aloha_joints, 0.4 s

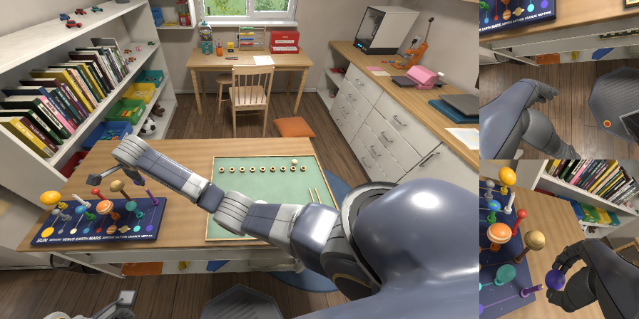R joints -25 53 -17 57 3 -73 18, 601 123 203, 0 0 -100, 93 38 0, 29, tips 15 24 124, 24 68 125, 6 68 125, -10 42 58, -21 41 53. L joints 10 -25 0 140 0 -110 0, 187 215 135, -52 -9 -85, -84 -14 53, 96, tips 15 12 123, 21 -106 124, 4 -106 125, -13 -107 122, -28 -104 102. Torso joints 649. Base. Head -26 48. Camera 103 -34 729, 60 -30 -74, -45 -90 0
[0.177, -0.441, 0.005, 2.448, 0.006, -1.917, -0.007, 1.00, 0.015, 0.012, 0.123, 0.021, -0.106, 0.124, 0.004, -0.106, 0.125, -0.013, -0.107, 0.122, -0.028, -0.104, 0.102, -0.441, 0.929, -0.292, 1.003, 0.050, -1.280, 0.307, 0.31, 0.015, 0.024, 0.124, 0.024, 0.068, 0.125, 0.006, 0.068, 0.125, -0.010, 0.042, 0.058, -0.021, 0.041, 0.053, 0.649, 0.000, 0.000, 0.000, -0.461, 0.837]

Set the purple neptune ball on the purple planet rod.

[0.177, -0.441, 0.005, 2.448, 0.006, -1.917, -0.007, 1.00, 0.015, 0.012, 0.123, 0.021, -0.106, 0.124, 0.004, -0.106, 0.125, -0.013, -0.107, 0.122, -0.028, -0.104, 0.102, -0.437, 0.926, -0.291, 1.011, 0.051, -1.283, 0.304, 0.16, 0.016, 0.031, 0.123, 0.023, 0.065, 0.125, 0.006, 0.066, 0.124, -0.010, 0.042, 0.057, -0.022, 0.041, 0.053, 0.649, 0.000, 0.000, 0.000, -0.460, 0.837]
